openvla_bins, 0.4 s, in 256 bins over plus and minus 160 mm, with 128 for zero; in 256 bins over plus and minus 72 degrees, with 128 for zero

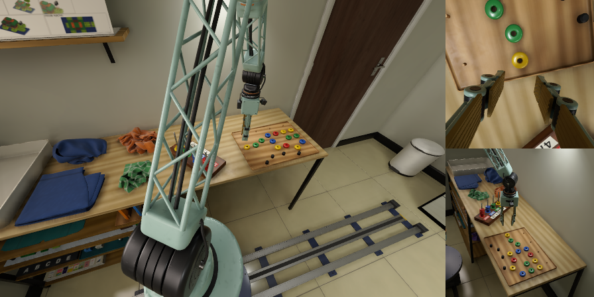R 130 -88 960, -2 72 69, -5 69 -72, 54. Base. Head -108 44. Camera 727, 0 -72 -69

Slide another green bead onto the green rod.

180 143 160 128 123 123 79 128 128 128 128 128
